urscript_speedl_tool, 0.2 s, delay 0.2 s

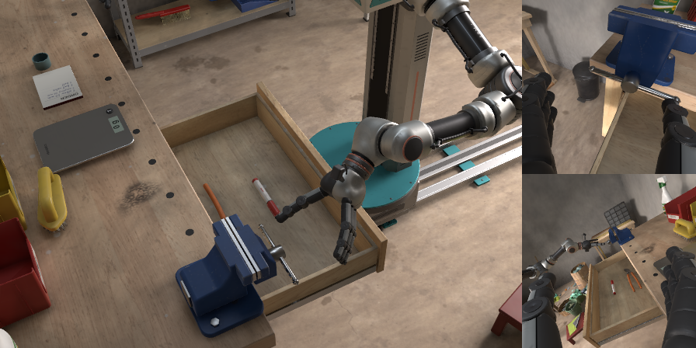R -390 837 1448, 36 7 -93, -86 40 -30, 126, tips 0 -75 145, 23 74 147, 0 74 147, -23 74 147. L 36 1020 780, -60 44 -67, -75 0 67, 126, tips 0 75 145, 23 -74 147, 0 -74 147, -23 -74 147. Base. Camera 1255, -5 73 68, 100 6 0

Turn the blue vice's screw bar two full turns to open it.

speedl(in_tool([0.000, 0.000, 0.000, 0.00, 0.00, 0.00]), a=5) # right
rq_move(0) # right
set_thumb([0.000, 0.000, 0.000]) # right
set_index([0.000, 0.000, 0.000]) # right
set_middle([0.000, 0.000, 0.000]) # right
set_ring([0.000, 0.000, 0.000]) # right
speedl(in_tool([0.013, 0.036, 0.076, 0.00, 0.00, 0.00]), a=5) # left
rq_move(0) # left
set_thumb([0.000, 0.000, 0.000]) # left
set_index([0.000, 0.000, 0.000]) # left
set_middle([0.000, 0.000, 0.000]) # left
set_ring([0.000, 0.000, 0.000]) # left
set_base([0.000, 0.000, 0.00])
